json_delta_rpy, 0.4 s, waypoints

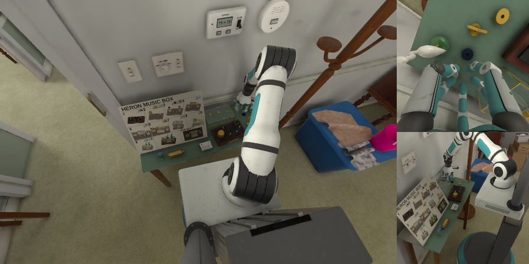R 592 -267 40, 0 0 -100, 26 97 0, 32, tips 0 -24 147, 23 -7 147, 14 19 147, -14 20 147, -23 -7 147. Camera 6 172 915, 46 -10 -88, -21 -98 0

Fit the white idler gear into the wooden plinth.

{"arm": {"position": {"x": 21.0, "y": -15.2, "z": -3.6}, "rotation": {"roll": 0.0, "pitch": -0.3, "yaw": 2.9}, "grip": 0.22, "thumb": {"thumb_x": 0.0, "thumb_y": -1.6, "thumb_z": 0.0}, "index": {"index_x": 1.9, "index_y": -0.6, "index_z": 0.1}, "middle": {"middle_x": 0.6, "middle_y": 1.3, "middle_z": 0.0}, "ring": {"ring_x": -1.3, "ring_y": 1.9, "ring_z": 0.1}, "little": {"little_x": -1.9, "little_y": -0.6, "little_z": 0.0}}}
